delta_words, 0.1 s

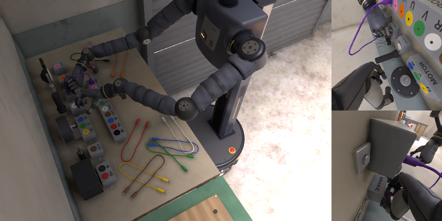R -507 1163 931, -81 35 -47, 47 -10 -88, 0, tips 14 38 105, 18 58 108, 6 45 63, -10 43 56, -22 42 51. L -383 1074 746, -58 41 -71, 77 1 -63, 11, tips 17 -28 107, 18 -65 108, 6 -43 74, -10 -40 66, -21 -39 60. Base. Camera 1214, 0 82 57, 100 0 0

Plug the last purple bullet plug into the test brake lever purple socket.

R right 2 up 5 near 2 tipaway 0t500499499i500501500m500500500r500500500l501500500 L left 3 down 2 tipaway 0t500500500i499500500m500500500r500500500l500500500 B500500500
